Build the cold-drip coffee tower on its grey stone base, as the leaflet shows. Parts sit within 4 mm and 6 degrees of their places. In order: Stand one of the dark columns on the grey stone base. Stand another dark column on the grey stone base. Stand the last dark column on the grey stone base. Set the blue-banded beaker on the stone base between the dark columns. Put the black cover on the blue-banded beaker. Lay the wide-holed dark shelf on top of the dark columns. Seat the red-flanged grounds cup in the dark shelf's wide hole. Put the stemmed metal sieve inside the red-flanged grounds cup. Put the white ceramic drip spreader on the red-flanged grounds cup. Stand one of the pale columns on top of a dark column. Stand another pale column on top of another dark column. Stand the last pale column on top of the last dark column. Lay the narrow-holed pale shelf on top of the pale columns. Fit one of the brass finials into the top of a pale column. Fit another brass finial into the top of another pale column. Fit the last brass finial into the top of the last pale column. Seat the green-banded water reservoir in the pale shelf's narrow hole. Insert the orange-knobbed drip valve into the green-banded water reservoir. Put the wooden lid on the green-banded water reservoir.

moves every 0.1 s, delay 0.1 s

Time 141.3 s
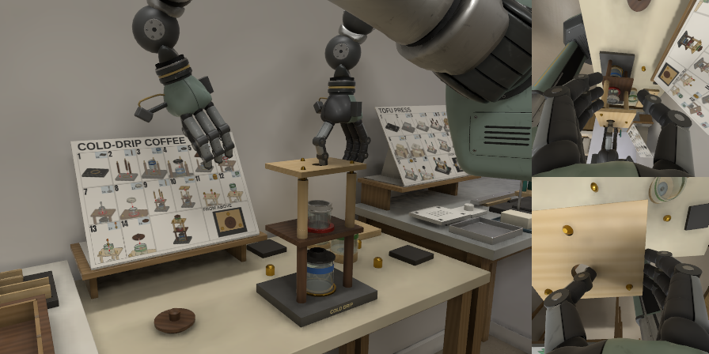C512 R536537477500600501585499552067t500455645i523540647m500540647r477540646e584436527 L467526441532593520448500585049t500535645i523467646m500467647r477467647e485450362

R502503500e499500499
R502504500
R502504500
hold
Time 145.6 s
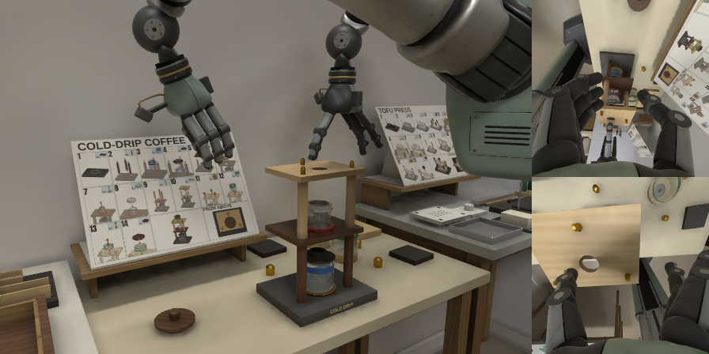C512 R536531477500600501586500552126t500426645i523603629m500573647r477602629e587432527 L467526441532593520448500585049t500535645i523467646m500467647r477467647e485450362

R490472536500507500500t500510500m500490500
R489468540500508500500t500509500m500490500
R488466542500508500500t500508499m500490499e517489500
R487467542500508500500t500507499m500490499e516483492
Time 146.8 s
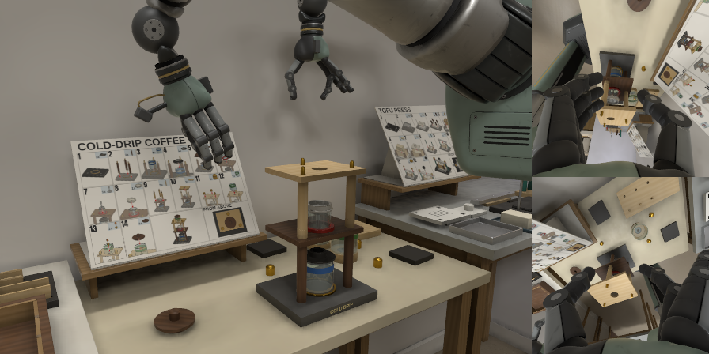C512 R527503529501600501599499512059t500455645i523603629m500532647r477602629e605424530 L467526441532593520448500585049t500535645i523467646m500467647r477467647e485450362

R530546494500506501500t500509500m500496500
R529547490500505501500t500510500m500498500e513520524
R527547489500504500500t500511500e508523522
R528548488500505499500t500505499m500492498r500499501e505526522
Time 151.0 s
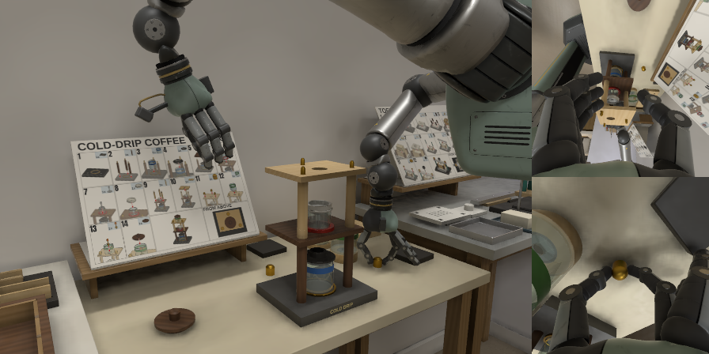C512 R572611512501600501599499486019t500480644i523597634m500517646r477594636e612496559 L467526441532593520448500585049t500535645i523467646m500467647r477467647e485450362

R501463499i500494505r500496503
R501453500i500494504
R500447500e507467503 Le499500504
R498446500i500497502r500498501e506466501
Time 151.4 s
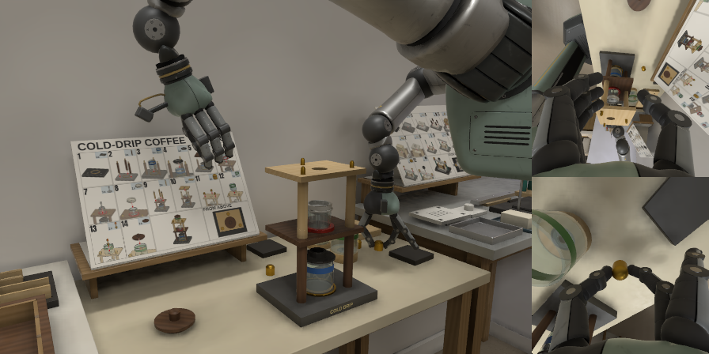C512 R572594512500600501599500486019t500480644i523590639m500517646r477590639e615485560 L468526441532593520448500585049t500535645i523467646m500467647r477467647e485450362

R492446500t500507498i500496503e503466499
R487448500500501499500e499464497
R479451500500504499500i500499501r500497502e490458491
R470454500500508500500i500502499r500496502e485459488
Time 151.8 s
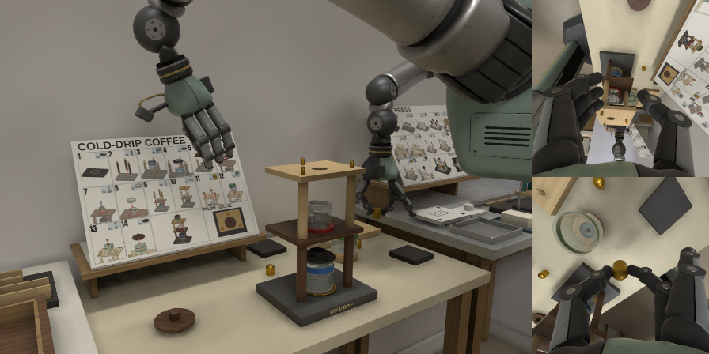C512 R569574513500600501599500485019t500480644i523587641m500517646r477588640e616473560 L468526441532593520448500585049t500535645i523467646m500467647r477467647e485450362

R464460500500509500500e481460484
R460463500500509500500e478465482
R458465498500509500500r500497501e475473481
R459465494500510500500r500496502e474472477
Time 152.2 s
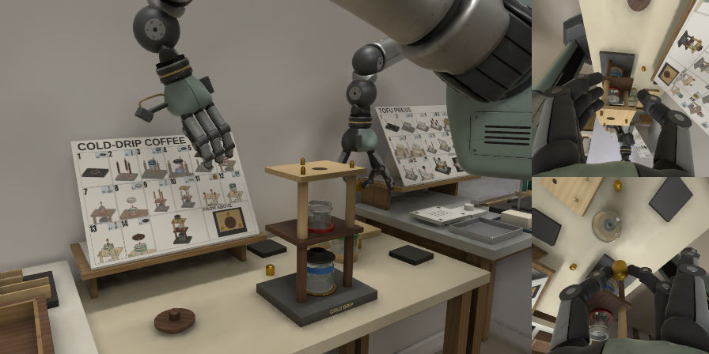C512 R551554514501600501596500471019t500480645i523589640m500517646r477584642e606454551 L467526441532593520448500585049t500535645i523467646m500467647r477467647e485450362

R461464488500510500500e473472474
R464463482500510501500r500496502e474477474
R469464475500509501500e476477472
R473465471500509500500e478473467
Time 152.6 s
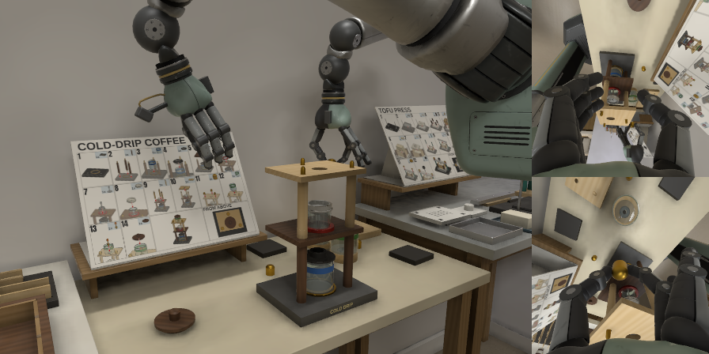C512 R536541509501600501591500458019t500480645i523589640m500517646r477580644e597445543 L467526441532593520448500585049t500535645i523467646m500467647r477467647e485450362

R476465466500509500500e479477467
R479466463500509501500e481478465
R480467461500509501500e484476462
R482472463499508500500e484483465
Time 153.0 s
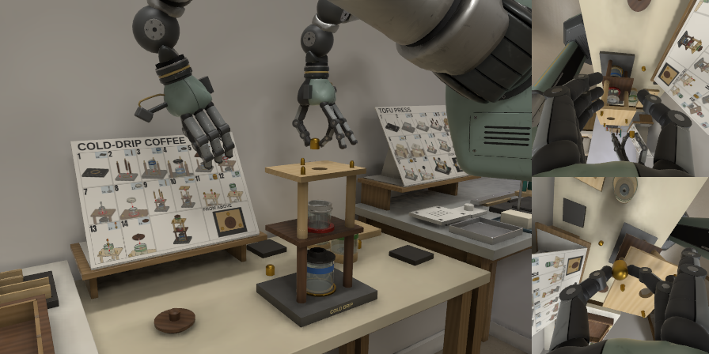C512 R524526496501600502584500446019t500480645i523589640m500517646r477578645e588434529 L467526441532593520448500585049t500535645i523467646m500467647r477467647e485450362

R486493470499507500500
R492517481500505500500
R497526492
R500522499
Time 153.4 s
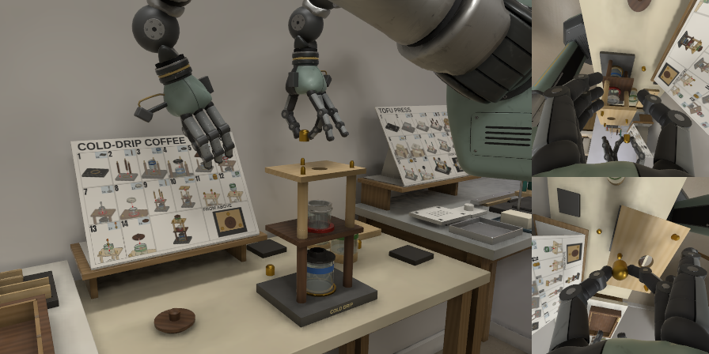C512 R516525482501600502578500437019t500480645i523589640m500517646r477578645e579433519 L467526441532593520448500585049t500535645i523467646m500467647r477467647e485450363

R502512501
hold
hold
R502499499
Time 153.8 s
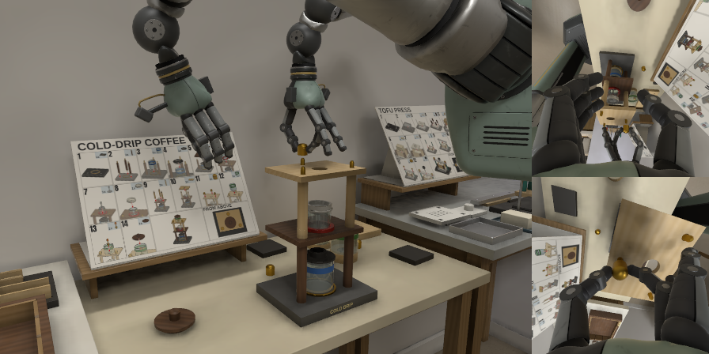C512 R516529482501600501578500437019t500480645i523589640m500517646r477578645e578435520 L467526441532593520448500585049t500535645i523467646m500467647r477467647e485450362

hold
hold
R502500502
hold
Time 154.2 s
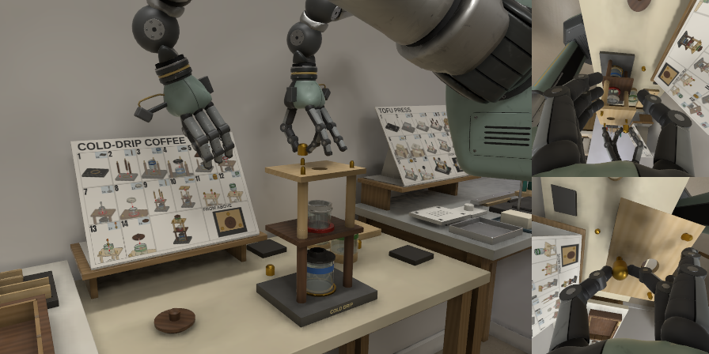C512 R516529482501600501578500438019t500480645i523589640m500517646r477578645e578435520 L467526441532593520448500585049t500535645i523467646m500467647r477467647e485450362

hold
hold
hold
R502501501
R501502501
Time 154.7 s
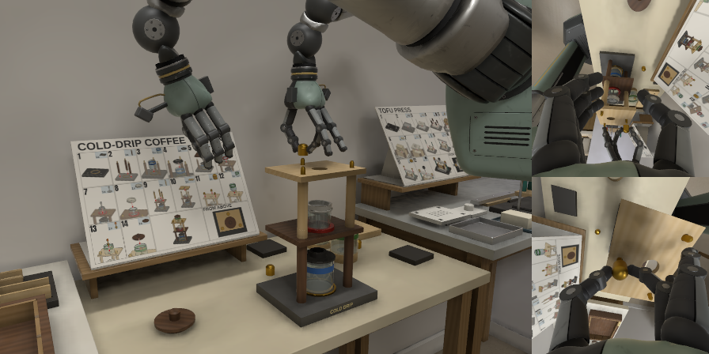C512 R516529482501600501578500438019t500480645i523589640m500517646r477578645e578435520 L467526441532593520448500585049t500535645i523467646m500467647r477467647e485450362

R501503501
R501503500
R502504500
R502504500
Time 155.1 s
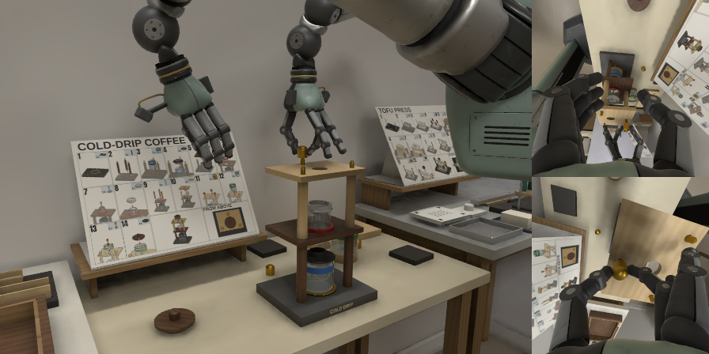C512 R516531483501600501578500438019t500480645i523589640m500517646r477578645e577436520 L467526441532593520448500585049t500535645i523467646m500467647r477467647e485450362

R502504500
R502504500
R502505500
R502505500
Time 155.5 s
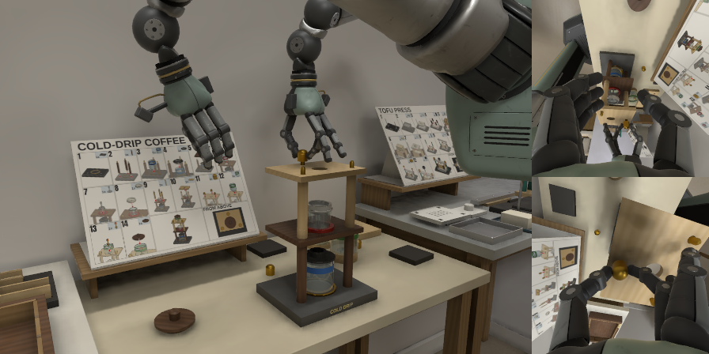C512 R516533483501600501578500438019t500480645i523589640m500517646r477578645e577437521 L467526441532593520448500585049t500535645i523467646m500467647r477467647e485450362

R502504500
R502504500
hold
R502499500
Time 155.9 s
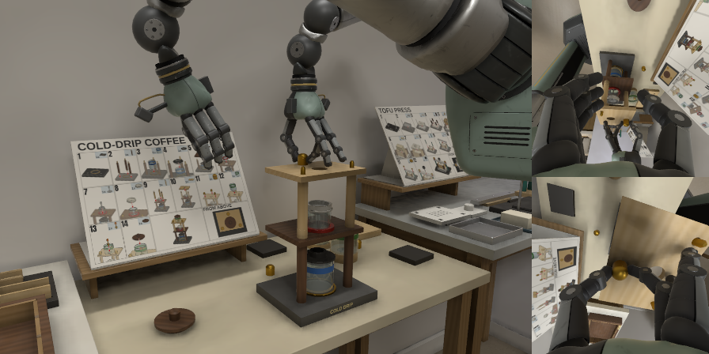C512 R516535483501600501578500438019t500480645i523589640m500517646r477578645e576438521 L467526441532593520448500585049t500535645i523467646m500467647r477467647e485450362

hold
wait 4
R501499500t500506498m500492497
R501498501t500502499m500497499
Rt500499500m500501500
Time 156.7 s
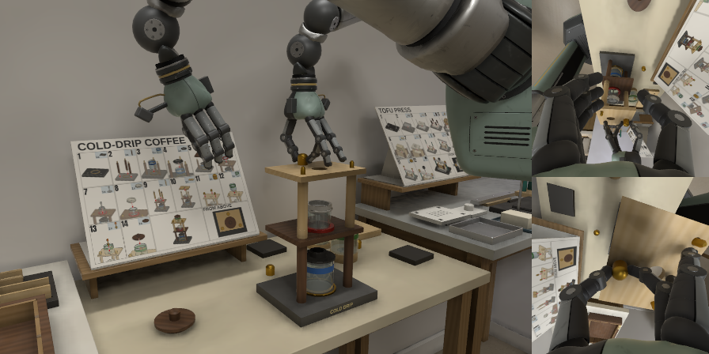C512 R516535483501600501578500438019t500480645i523589640m500517646r477578645e576438521 L467526441532593520448500585049t500535645i523467646m500467647r477467647e485450362

R502499500
Rt500499500
R502497500t500499500m500501500
R502489500t500497500m500503500
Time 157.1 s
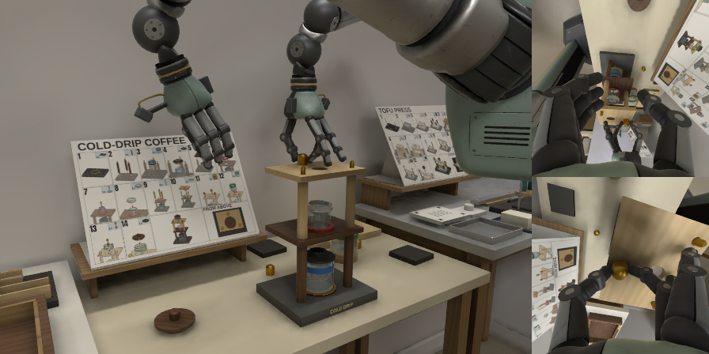C512 R516535483501600501578500438023t500478645i523589640m500519646r477578645e576438521 L467526441532593520448500585049t500535645i523467646m500467647r477467647e485450362

R502479500t500495500m500504500
R502469501t500496500i500502498m500504500r500504498
R505466505t500499500i500507495m500502500r500514492
R514483517500498500500t500498500i500511492m500504500r500517490
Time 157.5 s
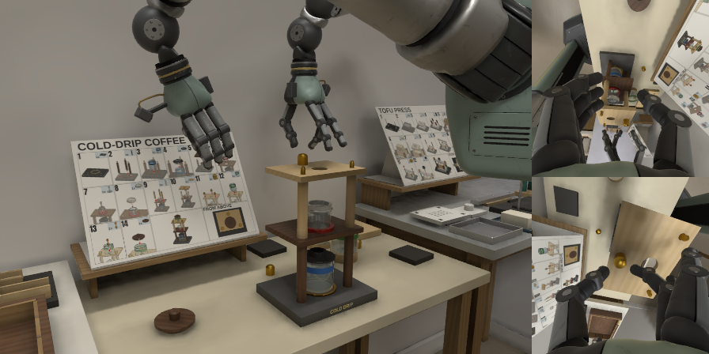C512 R516523483501600501578500438031t500474645i523591639m500523646r477583643e580432520 L467526441532593520448500585049t500535645i523467646m500467647r477467647e485450362

R523503531500495500500t500498500i500509493r500513491
R527520538499494500500i500505495m500503500r500511491e523507531
R528527539499495500500i500504496r500508494
R528529537500495500500t500499500
